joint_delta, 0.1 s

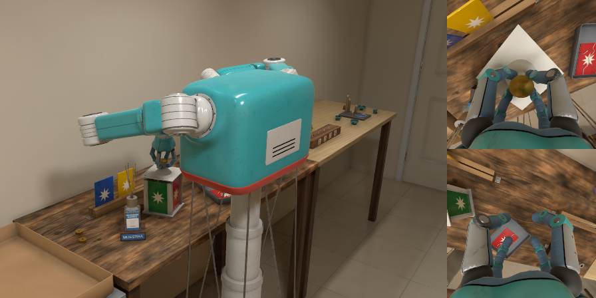R joints 68 68 -67 124 -109 78 5, 435 -248 266, 30 3 -95, -35 -92 -14, 50, tips 0 -32 123, 32 0 123, 0 32 123, -32 0 122. L joints 70 26 -75 110 -120 84 27, 377 9 187, 20 -14 -97, 33 -93 20, 23, tips 0 18 121, 18 0 121, 0 -19 121, -18 0 120. Torso joints 613. Base. Camera -800 1154 829, 58 -74 -33, -78 -62 3

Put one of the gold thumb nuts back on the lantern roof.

R500500500500500500500501t500500500i501500500m500500500r500500500 L495499496498494496499485t500492496i483494491m498521488r518494490 B500500500
